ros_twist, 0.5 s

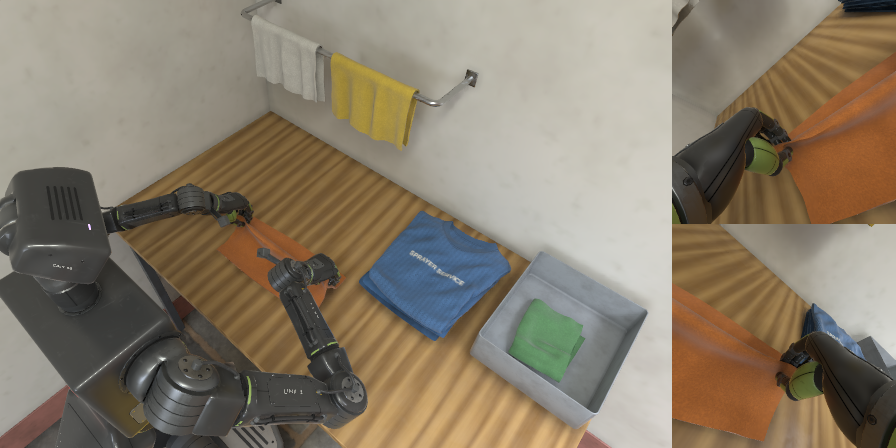R 493 -85 867, 11 1 -99, 99 2 11, 3, tips 16 43 121, 20 61 125, 4 61 124, -12 58 122, -28 60 109. L 492 228 867, 10 -1 -100, -100 2 -10, 3, tips 18 -44 121, 21 -61 125, 4 -62 125, -13 -58 122, -28 -59 109. Base. Camera 4 -577 1924, 48 43 -76, 66 -75 0

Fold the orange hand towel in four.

right_twist: {linear: {x: 0.058, y: 0.020, z: 0.100}, angular: {x: 0.01, y: -0.38, z: 0.02}}
right_gripper: {position: 0.000}
right_thumb: {thumb_x: 0.000, thumb_y: 0.000, thumb_z: 0.000}
right_index: {index_x: 0.000, index_y: 0.000, index_z: 0.000}
right_middle: {middle_x: 0.000, middle_y: 0.000, middle_z: 0.000}
right_ring: {ring_x: 0.000, ring_y: 0.000, ring_z: 0.000}
right_little: {little_x: 0.000, little_y: 0.000, little_z: 0.000}
left_twist: {linear: {x: 0.061, y: 0.022, z: 0.099}, angular: {x: -0.01, y: -0.38, z: -0.02}}
left_gripper: {position: 0.000}
left_thumb: {thumb_x: 0.000, thumb_y: 0.000, thumb_z: 0.000}
left_index: {index_x: -0.001, index_y: 0.002, index_z: -0.002}
left_middle: {middle_x: 0.000, middle_y: 0.000, middle_z: 0.000}
left_ring: {ring_x: 0.000, ring_y: 0.000, ring_z: 0.000}
left_little: {little_x: 0.000, little_y: 0.000, little_z: 0.000}
cmd_vel: {linear: {x: 0.000, y: 0.000}, angular: {z: 0.000}}
